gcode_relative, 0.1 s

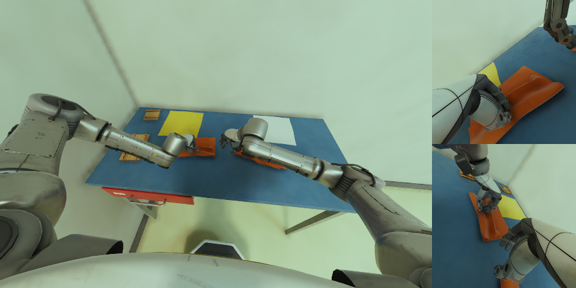R 588 -6 215, 1 0 -100, 67 74 1, 40, tips 14 23 134, 25 79 135, 7 79 136, -11 79 131. L 601 193 157, 5 -1 -100, -100 -1 -5, 4, tips 17 -40 133, 24 -60 134, 6 -60 134, -11 -57 131. Base. Head 6 50. Camera 132 9 796, 64 7 -77, 11 -99 0

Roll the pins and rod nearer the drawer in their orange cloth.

T1 G91 G1 X0.0 Y0.0 Z0.0 A0.0 B0.0 C0.0 S40.0
T2 G91 G1 X0.0 Y0.0 Z0.0 A0.0 B0.0 C0.0 S6.2
